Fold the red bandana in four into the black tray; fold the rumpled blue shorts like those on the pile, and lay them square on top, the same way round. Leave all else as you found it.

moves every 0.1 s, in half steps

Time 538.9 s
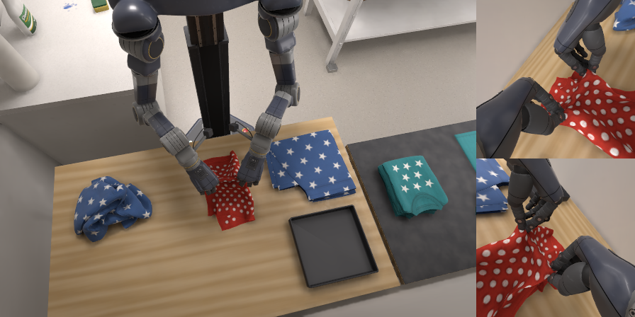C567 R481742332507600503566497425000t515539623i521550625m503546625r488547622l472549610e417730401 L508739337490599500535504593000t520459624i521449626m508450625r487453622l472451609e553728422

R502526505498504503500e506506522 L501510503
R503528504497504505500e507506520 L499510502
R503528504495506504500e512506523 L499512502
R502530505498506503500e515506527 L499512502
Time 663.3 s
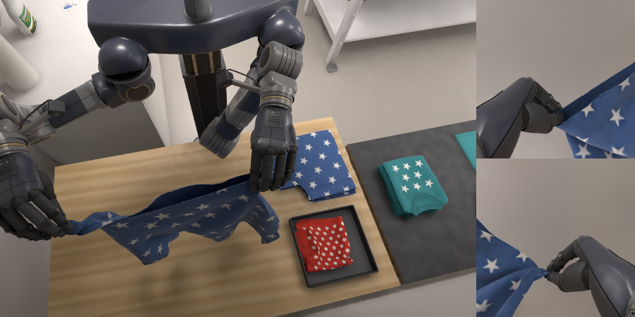C567 R428623274539571441538429441000t515541625i522552626m509553627r487547622l472549609e363669349 L512623293491571430509570570000t515458624i522449626m504453625r487453622l472451610e491674344

R502516501507496499500 L501488503497496496500
R504526500512494500500 L499480502497494498500
R507538499515492497500 L495476502497494498500
R507550499520490493500e503524502 L490470501496492495500
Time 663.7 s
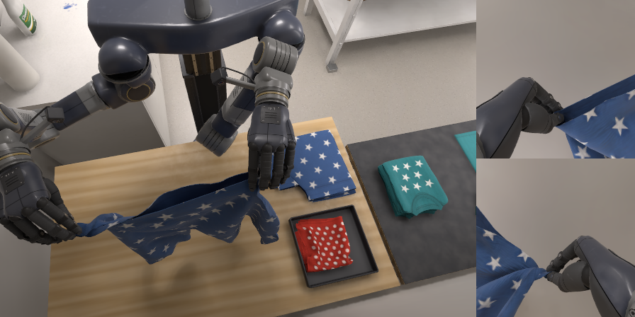C567 R429631274543575450540434436000t515541625i522552626m509553627r487547622l472549609e364672349 L511619293496570429508571570000t515458624i522449626m504453625r487453622l472451610e489672345

R507556499523490492500 L488466500494490494500
R506552501524490490500 L488466500494488494500
R511550501524490490500 L488468500494488494500
R513546501525492489500 L487470499494490494500
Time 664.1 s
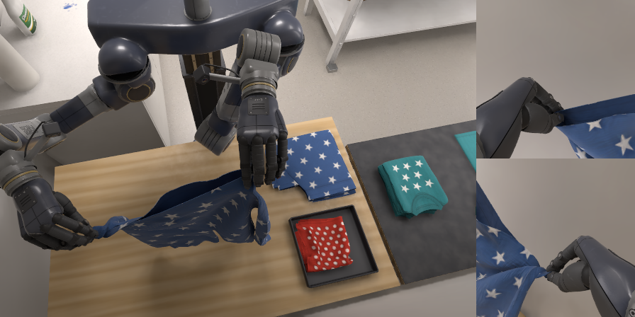C567 R431643274552579467540443428000t515541625i522552626m509553627r487547622l472549609e366678349 L508612292505567426505574567000t515458624i522449626m504453625r487453622l472451610e489670345

R516544500525492489500 L487472499495490497500
R518540501523492488500 L487474499495490497500
R517538503523494488500e508518498 L485476498494490494500
R519536504524494486500e507518499 L484476500494490494500
